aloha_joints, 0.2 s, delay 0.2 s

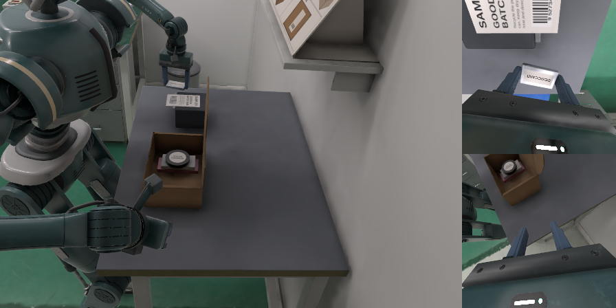R joints 36 90 -42 113 -52 67 -71, 366 -300 992, 7 67 -74, 99 -10 0, 46. L joints 70 121 -94 138 -99 68 -70, 185 432 899, 0 -1 -100, -100 -1 0, 68. Torso joints 400. Base. Camera 566 -784 1605, -10 77 -63, 98 19 8
[1.225, 2.103, -1.647, 2.415, -1.733, 1.195, -1.224, 0.62, 0.626, 1.568, -0.725, 1.971, -0.910, 1.170, -1.243, 0.42, 0.400, 0.000, 0.000, 0.000]

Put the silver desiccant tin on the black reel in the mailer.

[1.267, 1.924, -1.398, 2.471, -1.456, 1.470, -1.662, 0.61, 0.625, 1.567, -0.726, 1.970, -0.911, 1.169, -1.245, 0.42, 0.401, 0.000, 0.000, 0.000]
